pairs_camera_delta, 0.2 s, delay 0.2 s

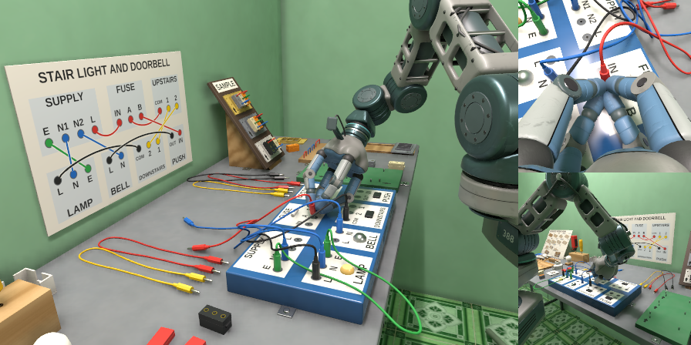R 124 63 790, -50 82 -29, -16 24 96, 0, tips 0 -10 159, 14 0 159, 0 9 157, -10 0 158. Base. Camera 396, -5 -94 -33

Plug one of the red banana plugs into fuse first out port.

position x=+1 y=-1 z=+3 thumb thumb_x=+0 thumb_y=+11 thumb_z=-5 index index_x=-15 index_y=+0 index_z=-8 middle middle_x=+0 middle_y=-9 middle_z=-5 ring ring_x=+11 ring_y=+0 ring_z=-6 | base forward=+0 left=+0 turn_left=+0.0
